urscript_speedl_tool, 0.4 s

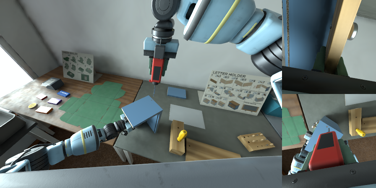R 68 212 347, 0 100 1, 97 0 -23, 42. L -2 540 349, 85 0 53, -53 2 85, 16. Base. Head -3 45. Camera 1421, 0 70 71, 100 0 0

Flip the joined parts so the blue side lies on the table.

speedl(in_tool([0.033, 0.108, -0.005, 0.00, 0.00, 0.00]), a=5) # right
rq_move(181) # right
speedl(in_tool([-0.061, -0.029, 0.000, 0.01, 0.00, -0.87]), a=5) # left
rq_move(255) # left
set_base([0.000, 0.000, 0.000])
set_head([0.00, 0.00])
